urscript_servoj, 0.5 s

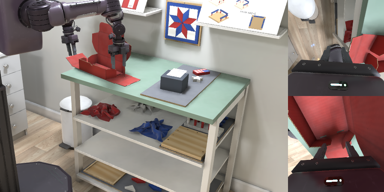R joints 98 18 -118 72 -68 14 60, 570 -120 73, 1 -1 -100, 100 -9 1, 62. L joints 92 52 -114 83 -60 13 131, 530 289 39, 3 -21 -98, 13 -97 21, 35. Torso joints 742. Base. Camera -592 -1503 730, 64 64 -42, 72 -69 4
servoj([1.7082, 0.3064, -2.0528, 1.2526, -1.1883, 0.2445, 1.0546]) # right
rq_move(112) # right
servoj([1.6082, 0.9037, -1.9819, 1.4523, -1.0549, 0.2245, 2.2858]) # left
rq_move(174) # left
set_torso([0.742])
set_base([0.000, 0.000, 0.0000])

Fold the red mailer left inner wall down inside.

servoj([1.6965, 0.2992, -2.0574, 1.2394, -1.1843, 0.2532, 1.0467]) # right
rq_move(110) # right
servoj([1.5439, 0.9151, -1.9391, 1.4109, -0.9659, 0.3234, 2.2404]) # left
rq_move(127) # left
set_base([0.000, 0.000, -0.0004])
